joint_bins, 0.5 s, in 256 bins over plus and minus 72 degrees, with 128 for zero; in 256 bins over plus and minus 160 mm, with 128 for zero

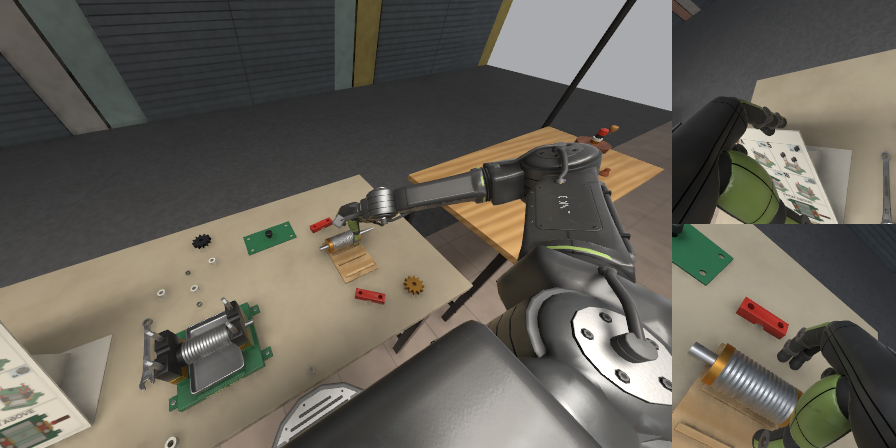R joints 92 64 -119 113 -140 46 -106, 483 -289 882, 0 2 -100, 100 0 0, 70, tips 15 4 124, 24 89 126, 6 89 125, -9 40 66, -21 39 60. L joints 114 71 -86 125 -107 104 -99, 413 335 1153, 0 0 -100, -83 -56 -1, 96, tips 15 10 123, 24 -103 125, 6 -104 125, -10 -40 66, -21 -40 59. Torso joints 449. Base. Head -28 47. Camera 93 -37 1418, 60 -32 -73, -47 -88 0

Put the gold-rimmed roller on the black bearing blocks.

125 123 129 123 127 127 130 187 128 128 128 128 128 128 128 128 128 128 128 128 128 128 128 128 128 128 128 128 128 128 255 128 128 128 128 128 128 128 128 128 128 128 128 128 128 128 128 128 128 128 128 128
